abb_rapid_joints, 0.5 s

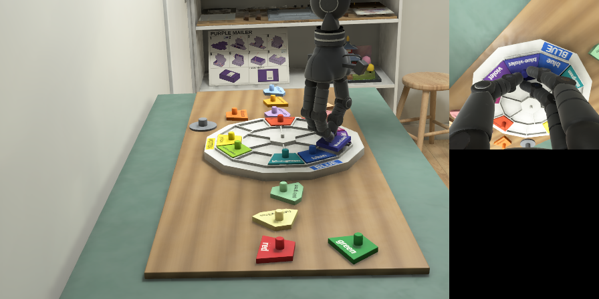R joints 121 29 -110 130 -69 18 123, 564 -63 75, 0 0 -100, 39 92 1, 0, tips 0 -13 176, 15 14 179, -15 2 175. Torso joints 523. Base. Camera 265 1132 510, 38 -85 -36, -92 -39 -4
MoveAbsJ [121.3,28.5,-110.0,129.6,-69.2,17.8,122.7], vmax, fine, tool0;
g_MoveTo 0.0;
Set_thumb [0.0,-13.0,175.7];
Set_index [15.2,13.5,178.6];
Set_middle [-15.2,1.7,174.5];
Set_torso [522.6];
Set_base [0.0,0.0,0.0];

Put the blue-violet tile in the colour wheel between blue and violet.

MoveAbsJ [120.0,28.5,-110.5,129.7,-69.0,16.2,123.1], vmax, fine, tool0;
Set_thumb [0.0,-3.3,171.4];
Set_index [15.2,-1.5,172.6];
Set_middle [-15.2,0.7,174.3];
